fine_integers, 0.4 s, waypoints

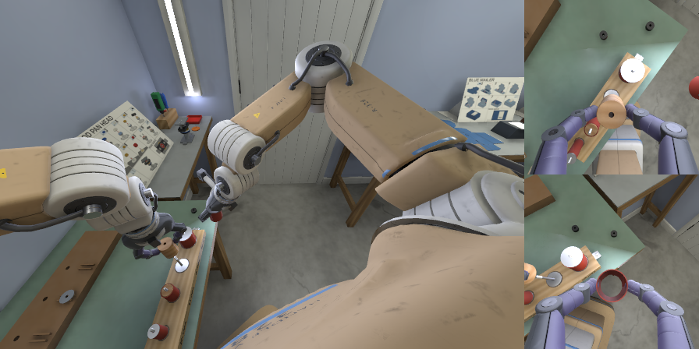R 421 -122 169, 48 15 -87, 28 -96 -1, 34, tips 0 -25 146, 0 25 146. L 394 27 166, 21 1 -98, 4 -100 0, 32, tips 0 24 146, 0 -24 147. Base. Camera 84 -50 610, 58 -44 -69, -60 -80 0
42113,-12230,16852,-29286,-4237,-7841,3390,0,-2514,14591,0,2535,14619,39380,2718,16618,-31184,-659,-3280,3175,0,2441,14565,0,-2394,14673,0,0,0

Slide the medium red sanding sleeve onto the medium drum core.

42082,-12280,16860,-29285,-4237,-7842,1945,0,-1656,14372,0,1260,14253,39133,2797,14362,-30981,-1106,-3368,1806,0,1512,14291,0,-1045,14240,5,-7,5
